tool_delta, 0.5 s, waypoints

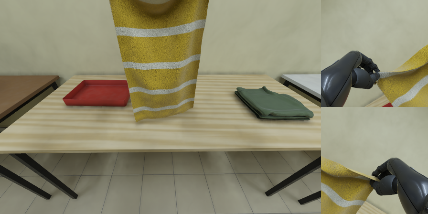R 114 -56 420, -15 74 66, -9 -67 73, 0, tips 18 48 122, 21 59 127, 2 53 124, -13 49 122, -27 51 109. L -120 -56 419, 15 73 66, -9 68 -73, 0, tips 19 -47 121, 22 -60 126, 4 -53 123, -13 -50 122, -27 -53 110. Base. Head 0 29. Camera 469, 0 62 78, 100 0 0

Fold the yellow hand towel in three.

R491523534500499501500t504532480i498472487m502490495r500500500l500500500 L491476535501500500500t502468479i497527488m500507496r500500500l500499500 B500500500 E500500
